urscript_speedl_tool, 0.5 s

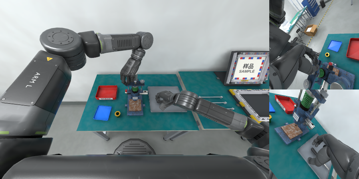R 173 532 292, 0 100 0, -35 0 94, 50, tips 15 14 124, 23 79 125, 6 79 125, -10 40 66, -21 39 59. L -39 384 360, -1 100 -1, 63 1 78, 21, tips 15 -27 124, 24 -64 126, 7 -63 126, -10 -40 66, -21 -39 60. Base. Head 0 52. Camera 1443, 0 79 61, 100 0 0

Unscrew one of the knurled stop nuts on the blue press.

speedl(in_tool([0.000, 0.000, 0.000, 0.00, 0.00, 0.00]), a=5) # right
rq_move(121) # right
set_thumb([0.000, 0.000, 0.000]) # right
set_index([0.000, 0.000, 0.000]) # right
set_middle([0.000, 0.000, 0.000]) # right
set_ring([0.000, 0.000, 0.000]) # right
set_little([0.000, 0.000, 0.000]) # right
speedl(in_tool([0.002, -0.001, 0.000, 0.00, 0.00, -2.12]), a=5) # left
rq_move(246) # left
set_thumb([0.006, -0.040, -0.018]) # left
set_index([-0.003, 0.018, -0.008]) # left
set_middle([-0.003, 0.019, -0.010]) # left
set_ring([0.000, 0.000, -0.011]) # left
set_little([0.002, -0.002, -0.008]) # left
set_base([0.000, 0.000, 0.000])
set_head([0.00, 0.00])
